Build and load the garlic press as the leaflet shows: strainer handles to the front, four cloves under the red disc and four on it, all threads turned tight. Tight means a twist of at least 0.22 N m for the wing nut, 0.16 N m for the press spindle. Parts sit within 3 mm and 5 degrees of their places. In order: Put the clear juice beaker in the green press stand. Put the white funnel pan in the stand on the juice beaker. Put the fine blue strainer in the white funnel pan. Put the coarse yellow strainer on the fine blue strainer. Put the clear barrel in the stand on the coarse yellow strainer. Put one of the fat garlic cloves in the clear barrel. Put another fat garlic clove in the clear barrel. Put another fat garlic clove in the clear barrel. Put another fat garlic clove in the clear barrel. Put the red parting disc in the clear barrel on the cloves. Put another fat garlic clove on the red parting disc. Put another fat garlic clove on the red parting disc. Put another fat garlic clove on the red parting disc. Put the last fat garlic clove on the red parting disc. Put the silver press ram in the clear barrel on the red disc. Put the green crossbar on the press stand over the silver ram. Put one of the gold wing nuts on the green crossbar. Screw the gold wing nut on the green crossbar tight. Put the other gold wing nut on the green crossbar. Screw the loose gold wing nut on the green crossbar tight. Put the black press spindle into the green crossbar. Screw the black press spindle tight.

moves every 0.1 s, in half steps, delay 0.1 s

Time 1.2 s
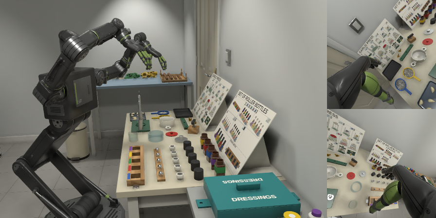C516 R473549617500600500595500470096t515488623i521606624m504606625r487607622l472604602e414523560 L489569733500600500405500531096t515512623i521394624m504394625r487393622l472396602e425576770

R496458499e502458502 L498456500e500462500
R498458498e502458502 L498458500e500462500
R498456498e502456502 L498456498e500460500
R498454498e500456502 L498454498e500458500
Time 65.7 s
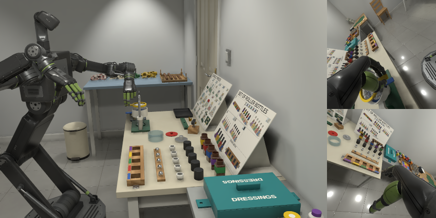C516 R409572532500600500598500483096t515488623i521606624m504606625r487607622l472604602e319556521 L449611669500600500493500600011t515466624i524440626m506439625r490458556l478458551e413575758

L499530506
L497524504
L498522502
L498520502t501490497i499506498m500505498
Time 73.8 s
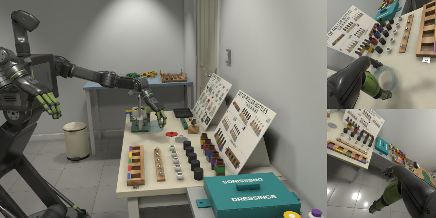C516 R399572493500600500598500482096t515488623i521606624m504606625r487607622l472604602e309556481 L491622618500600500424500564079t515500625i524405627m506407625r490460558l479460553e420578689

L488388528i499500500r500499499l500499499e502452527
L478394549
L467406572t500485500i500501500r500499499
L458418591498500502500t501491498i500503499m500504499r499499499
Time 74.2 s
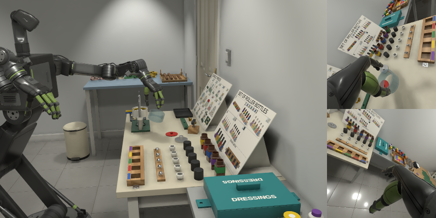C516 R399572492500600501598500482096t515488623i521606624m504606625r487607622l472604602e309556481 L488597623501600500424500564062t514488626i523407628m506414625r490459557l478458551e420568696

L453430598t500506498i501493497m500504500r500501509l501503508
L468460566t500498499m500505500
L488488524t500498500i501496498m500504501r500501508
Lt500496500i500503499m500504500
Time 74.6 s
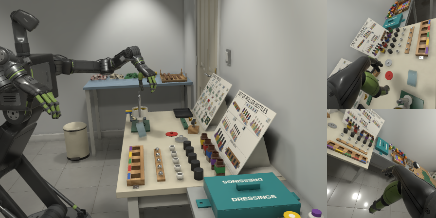C516 R398572493500600500598500482096t515488623i521606624m504606625r487607622l472604602e309556481 L479583641501600499423501564059t515486624i524403626m506420625r490460563l479461557e413563710

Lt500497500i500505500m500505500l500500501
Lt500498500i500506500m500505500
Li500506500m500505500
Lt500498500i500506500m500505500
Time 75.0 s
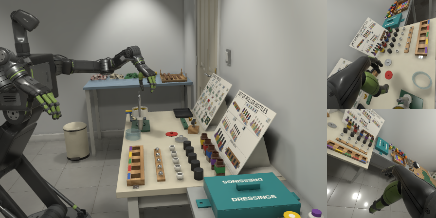C516 R399572492500600501598500482096t515488623i521606624m504606625r487607622l472604602e309556481 L480584641500600500424500565049t515481624i524408625m506425625r490460566l479461560e413563710

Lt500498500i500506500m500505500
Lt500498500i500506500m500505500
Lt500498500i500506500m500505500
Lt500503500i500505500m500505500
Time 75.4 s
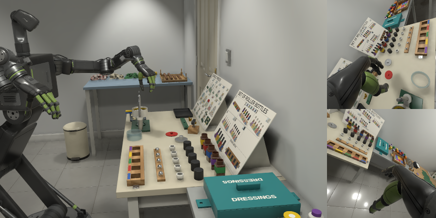C516 R399572493500600500598500482096t515488623i521606624m504606625r487607622l472604602e309556481 L479584641500600500424500564040t515478624i524416625m506431625r490460566l479461560e413563710

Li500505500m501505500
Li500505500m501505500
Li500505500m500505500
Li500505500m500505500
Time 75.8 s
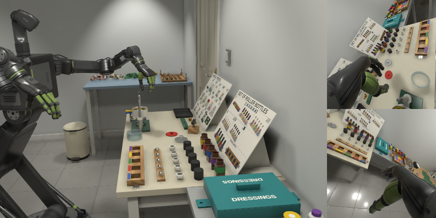C516 R399572493500600500598500482096t515488623i521606624m504606625r487607622l472604602e309556481 L479584641500600500424500564036t515481624i524422625m507438625r490460566l479461560e413563710

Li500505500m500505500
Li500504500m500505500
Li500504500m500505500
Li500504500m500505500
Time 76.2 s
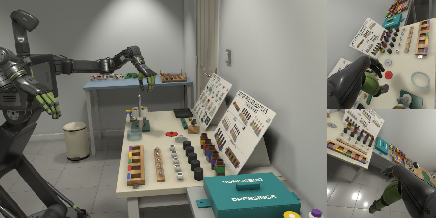C516 R399572493500600500598500482096t515488623i521606624m504606625r487607622l472604602e309556481 L479584641500600500424500564030t515481624i524428625m507444625r490460566l479461560e413563710

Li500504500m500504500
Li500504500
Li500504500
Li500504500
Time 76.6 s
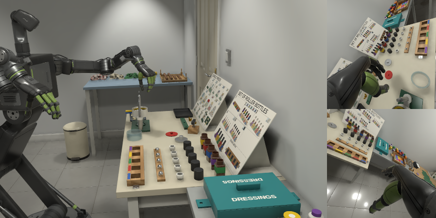C516 R399572493500600500598500482096t515488623i521606624m504606625r487607622l472604602e309556481 L479584641500600500424500564025t515481624i524433625m506449625r490460566l479461560e413563710

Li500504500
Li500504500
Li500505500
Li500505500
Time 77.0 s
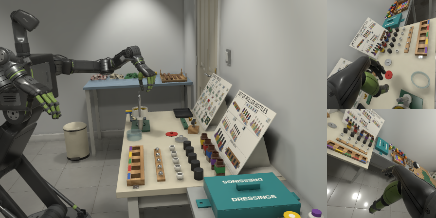C516 R399572493500600500598500482096t515488623i521606624m504606625r487607622l472604602e309556481 L479584641500600500424500564023t515481624i524438625m506449625r490460566l479461560e413563710

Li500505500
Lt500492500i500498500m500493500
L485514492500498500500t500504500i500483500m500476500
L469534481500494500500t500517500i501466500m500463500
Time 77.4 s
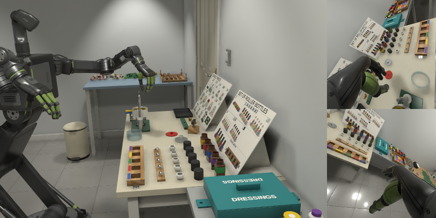C516 R399572493500600500598500482096t515488623i521606624m504606625r487607622l472604602e309556481 L479584641500600500424500564020t515480624i524443625m506448625r490460566l479461560e413563710

L452558468500490500500t500531499i500461500m500460500
L441576461500488500500t500525499i500470499m500471500
L443588463500490500500t500515499m500482499
L452592468500492500500
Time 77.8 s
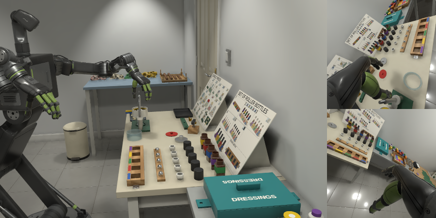C516 R399572493500600500598500482096t515488623i521606624m504606625r487607622l472604602e309556481 L471596634500600500419500559088t515505624i524401626m507404626r490460566l479461560e411569712

R500498502 L465592478500494500500
L476588486500496500500
L486576496
L494558501
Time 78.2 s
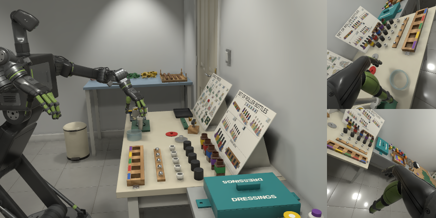C516 R399572492500600500598500482096t515488623i521606624m504606625r487607622l472604602e309556481 L463616629500600500416500555096t515510624i524396625m507396625r490460566l479461560e408578711

L496534501
hold
L500498502
hold
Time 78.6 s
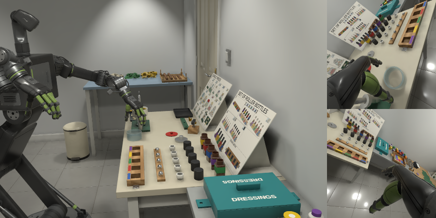C516 R399572492500600500598500482096t515488623i521606624m504606625r487607622l472604602e309556481 L462624629500600500416500555096t515510624i524396625m507396625r490460566l479461560e406582711

hold
hold
L494518487e505504491
L492538474
L493548479
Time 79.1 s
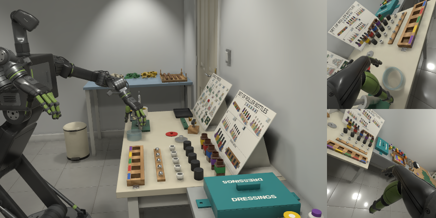C516 R399572493500600500598500482096t515488623i521606624m504606625r487607622l472604602e309556481 L462627626500600500416500555096t515510624i524396625m507396625r490460566l479461560e407582710

L495546491
L494542499
L497536504t500493500i500505500m500506500
L497522504
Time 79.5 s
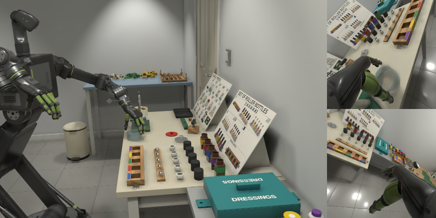C516 R399572492500600500598500482096t515488623i521606624m504606625r487607622l472604602e309556481 L462637624500600500416500555096t515510624i524396625m507396625r490460566l479461560e406587707

L498508502t500494500i500505500m500506500
Lt500494500i500505500m500506500
Lt500493500i500506500m500505500
L500498502t500493500i500505500m500505500
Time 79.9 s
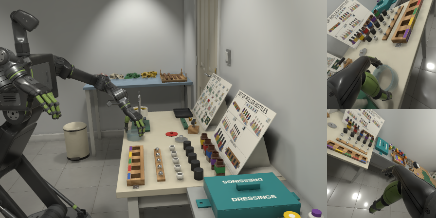C516 R399572492500600500598500482096t515488623i521606624m504606625r487607622l472604602e309556481 L462639624500600500416500555082t515501624i524404625m507404625r490460566l479461560e406588707

Lt500496500i500501500m500502500
Lt500489501i499504501m500505500r500500498l500499498
Lt500482501i499508501m500508500r500500497l501500497
Lt501480501i499509501m500509500l501500497
Lt501480500i499510501m500511500r500500497l501499497
Lr500500497l501500497
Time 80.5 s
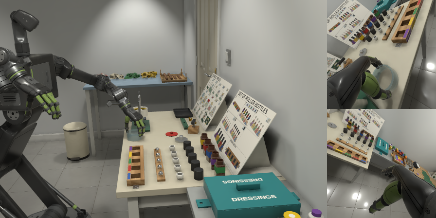C516 R399572492500600500598500482096t515488623i521606624m504606625r487607622l472604602e309556481 L462639624500600500416500555078t515498624i524405625m507405625r490460563l479461557e406588707

Li499511501l500500498
L498494502r500500497l500500498
L498468502
L500438502r500499497l500499498
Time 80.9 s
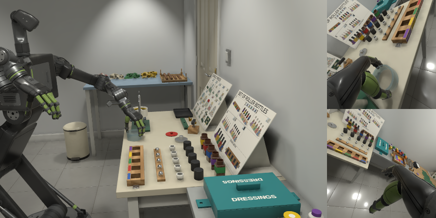C516 R399572492500600500598500482096t515488623i521606624m504606625r487607622l472604602e309556481 L462639624500600500416500555078t515498624i524406625m506405625r490460560l479461554e406588707

L502408502
L502392500
L500384500r500499499l500499499e524448500
L500384502
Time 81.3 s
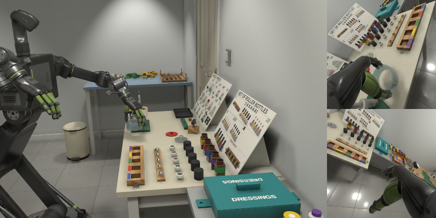C516 R399572492500600500598500482096t515488623i521606624m504606625r487607622l472604602e309556481 L462621624501600500416501555078t515498624i524406625m506406625r490459557l479460552e409582708

L501384508
L502386516500498502500r499499499l500499499
L503390535
L505396557500496500500
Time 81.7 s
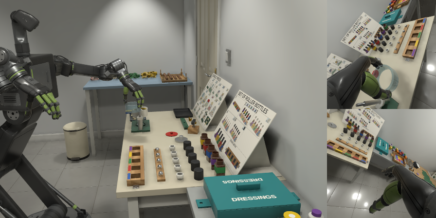C516 R399572492500600501598500482096t515488623i521606624m504606625r487607622l472604602e309556481 L462597626500600500416500554078t515498624i524406625m506406625r490458557l478458551e413571708

L507412586500492500500
L510430607498492500500
L510450621498490500500e448470565
L509470625500490500500
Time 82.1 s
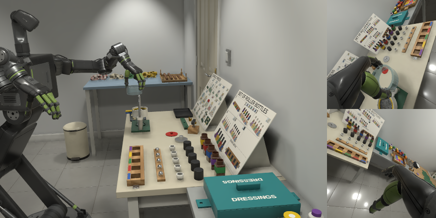C516 R399572492500600501598500482096t515488623i521606624m504606625r487607622l472604602e309556481 L463578643500600500414500550078t515498624i524406625m506406625r490458556l478458551e408562717

L509504613500492500500
L506540592500492500500
L503566561
L501582535
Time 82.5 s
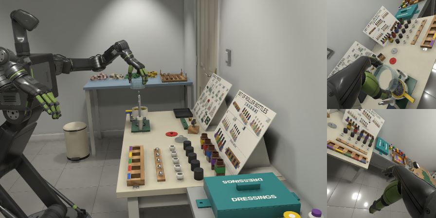C516 R399572493500600500598500482096t515488623i521606624m504606625r487607622l472604602e309556481 L465579666500600499411500545078t515498624i524406625m506406625r490458556l478458551e395560729

L498592514502498498500
L497592504
L496578501500500500500
L496556501
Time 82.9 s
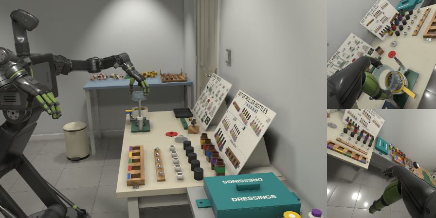C516 R399572493500600500598500482096t515488623i521606624m504606625r487607622l472604602e309556481 L466598671501600500410501543078t515498624i524406625m506406625r490458556l478458551e389564733

L498530502
hold
L498498500
hold
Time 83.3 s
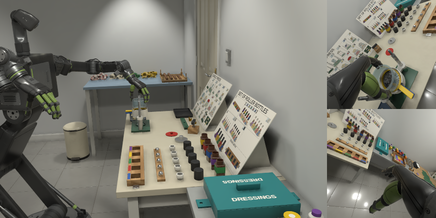C516 R399572493500600500598500482096t515488623i521606624m504606625r487607622l472604602e309556481 L466606671500600499410501544078t515498624i524406625m506406625r490458556l478458551e387566733

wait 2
L500500500
L500504500
L500508498500500502500
L498508498
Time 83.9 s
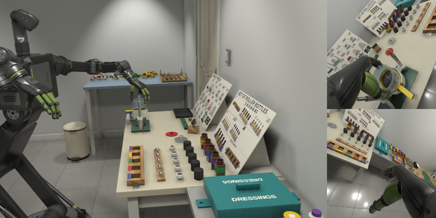C516 R399572493500600500598500482096t515488623i521606624m504606625r487607622l472604602e309556481 L466607670500600499410500544078t515498624i524406625m506406625r490458556l478458551e387566733

L498510498
L498510500
L498510500
L498508500
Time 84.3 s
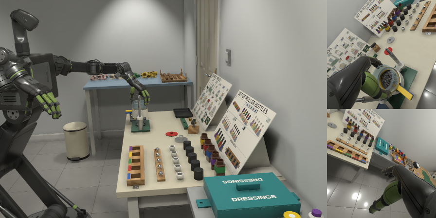C516 R399572493500600500598500482096t515488623i521606624m504606625r487607622l472604602e309556481 L466610670499600499410500544078t515498624i524406625m506406625r490458556l478458551e388567733

L498508500
L500508502
L498508502
hold
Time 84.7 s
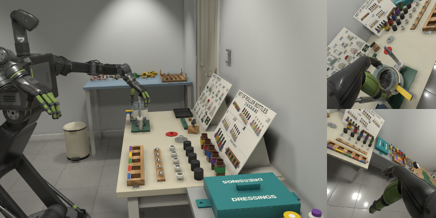C516 R399572493500600500598500482096t515488623i521606624m504606625r487607622l472604602e309556481 L466612670500600499410500544078t515498624i524406625m506406625r490458556l478458551e388568733

L498498502
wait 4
Lt500481500i500510501r500499500
Lt500484500i500508501m500508500
Lt500494500i500503500m500503500
Lt500501500i500499500m500499500r500501500
Lt500503500i500497500m500497500
Lt500504500i499495500m500495500
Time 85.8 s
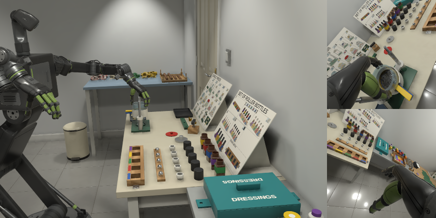C516 R399572493500600500598500482096t515488623i521606624m504606625r487607622l472604602e309556481 L466612670499600499410500544081t515500624i524405625m507404625r490458556l478458551e388568733

Lt500508500i499495500m500492500r500501504l500501501
Li500495500m500495500l501502505
Ll500502504
L498494500r500501505l501502506
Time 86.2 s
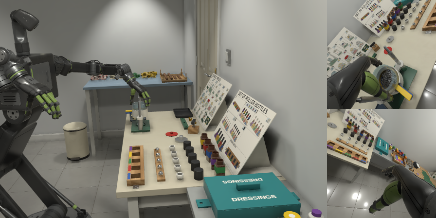C516 R399572493500600500598500482096t515488623i521606624m504606625r487607622l472604602e309556481 L466612670499600499410500544096t515508624i524397625m507397625r490459560l478460554e388568733

L498470500
L499440504t500495500i500503500m500505500r500500505l501501504
L496416524500494500500t500488500i500510500m500512500r500500503
L490410551500488500500t500488500i500511500m500512500
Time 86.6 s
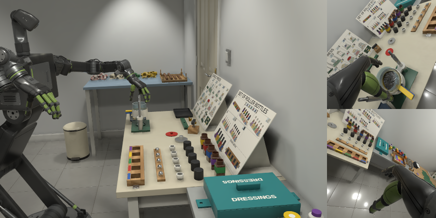C516 R399572493500600500598500482096t515488623i521606624m504606625r487607622l472604602e309556481 L466604671499600499410500543091t515506625i524400626m507400625r490460565l479461559e388566733

L482442588500482500500t500489500i500510500m500512500
L478484618500476500500t500488500i500511500m500512500
L475512634500472500500t500487500i500511500m500512500
L475522634500472498500t500488500i500510500m500512500
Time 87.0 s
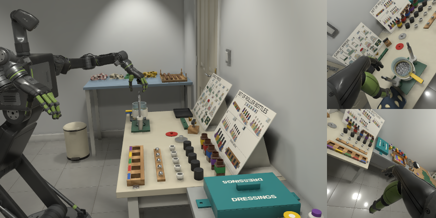C516 R399572493500600500598500482096t515488623i521606624m504606625r487607622l472604602e309556481 L462595691500600499404500529059t515490625i524415626m507417625r490460566l479461559e378558739

L476534628502472498500t500490500i500512500m500512500
L478546616502474500500t500491500i500512500m500511500
L482564588500482500500t500492500i500506500m500505500
L489578557502488498500t500497500i500506500m500504500
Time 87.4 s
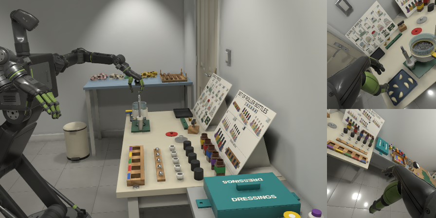C516 R399572493500600500598500482096t515488623i521606624m504606625r487607622l472604602e309556481 L458604717500600499400500510032t515477625i524429626m507431625r490460566l479461559e363548744

L494576527t500501500i500502500m500501500
L497560510t500496499i500505499m500504499r500500499
L498536502t500498500i500501500m500501500r500499500
Lt500495499i500503499m500502499r500500499
